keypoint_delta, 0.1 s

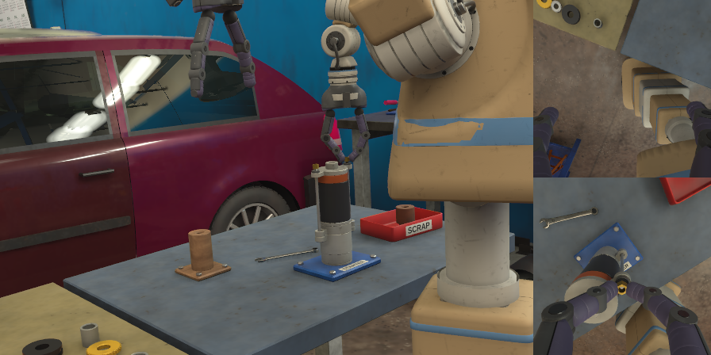R 151 235 1371, 0 100 -1, 100 0 3, 6, tips 0 -12 146, 0 11 147. L -61 44 927, 0 100 0, 44 0 90, 126, tips 0 75 146, 0 -74 147. Base. Camera 470, -1 19 98, 100 7 0

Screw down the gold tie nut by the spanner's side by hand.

R500500500508500509493500491t500508497i500490495 L500500500 B500500500
